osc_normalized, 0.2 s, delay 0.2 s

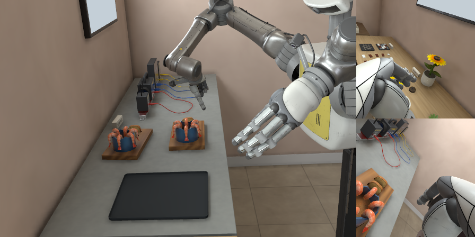R 401 -447 228, -28 -13 -95, -19 -96 19, 71, tips 9 -10 133, 16 107 136, 7 47 80, -11 43 71. L 461 414 446, 65 -39 -65, -49 -87 3, 104, tips 9 10 133, 25 -112 135, 6 -113 135, -11 -113 131. Camera 675 1113 756, -10 -93 -36, -99 13 -7

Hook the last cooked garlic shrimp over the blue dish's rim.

done
